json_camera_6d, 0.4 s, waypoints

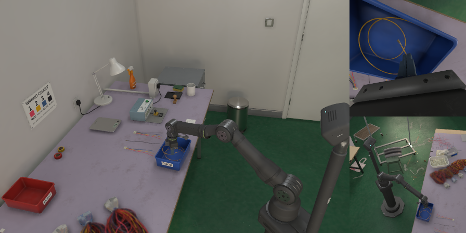R -16 242 1992, -1 82 57, 26 55 -80, 0. Camera 2200, -5 -83 -56
{"arm": {"position": [-0.016, 0.242, 1.992], "rotation": [0.966, -0.141, 0.216, 0.258, 0.549, -0.795], "gripper": 0.000}}

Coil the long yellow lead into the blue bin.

{"arm": {"position": [0.008, 0.288, 1.997], "rotation": [0.676, -0.435, 0.595, 0.734, 0.334, -0.591], "gripper": 0.000}}
